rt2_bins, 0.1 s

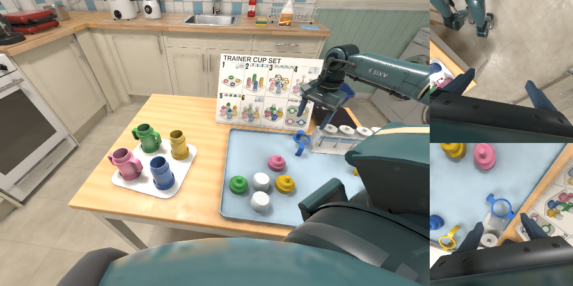R 341 -596 145, 0 0 -100, 100 7 0, 80. L 262 361 372, 0 0 -100, 0 100 0, 110. Base. Head -32 45. Camera 98 -43 525, 60 -37 -71, -53 -85 0

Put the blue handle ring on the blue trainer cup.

0 128 128 123 128 128 128 70 128 128 128 128 128 128 0 128 128 128 128 128
